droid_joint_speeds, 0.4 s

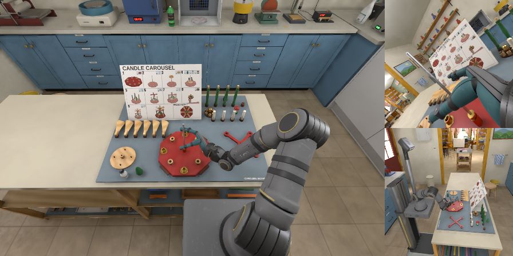R joints 33 55 32 131 116 67 -102, 422 204 136, -1 100 0, 100 1 0, 81, tips 13 -11 103, 20 85 106, 5 89 105. Torso joints 575. Base. Head 0 52. Camera 15 159 721, 62 0 -78, 0 -100 0

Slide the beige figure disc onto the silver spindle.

[0.17, -0.39, -0.16, 0.00, -0.50, -0.04, 0.40, 0.06, -0.001, 0.012, 0.005, -0.001, -0.014, 0.004, 0.000, -0.014, 0.002, 0.000, 0.000, 0.000, 0.000, 0.00, 0.00]
